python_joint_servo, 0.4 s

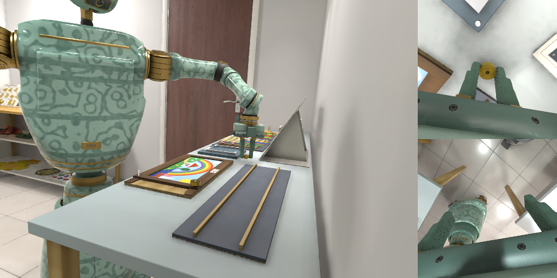R joints 124 52 -93 81 -130 138 158, 529 -355 324, 0 0 -100, 0 -100 0, 110. L joints 83 105 -98 113 106 -77 9, 297 532 31, 0 -1 -100, 38 93 -1, 25. Torso joints 274. Base. Camera 1039 -56 240, -86 48 -16, 48 87 5
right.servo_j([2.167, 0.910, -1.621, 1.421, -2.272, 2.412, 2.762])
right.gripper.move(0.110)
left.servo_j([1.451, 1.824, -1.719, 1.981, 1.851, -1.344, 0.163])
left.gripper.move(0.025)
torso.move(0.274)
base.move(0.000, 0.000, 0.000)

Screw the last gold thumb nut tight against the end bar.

right.servo_j([2.167, 0.909, -1.621, 1.420, -2.272, 2.412, 2.761])
left.servo_j([1.420, 1.762, -1.552, 2.232, 1.886, -1.538, 0.790])
left.gripper.move(0.016)
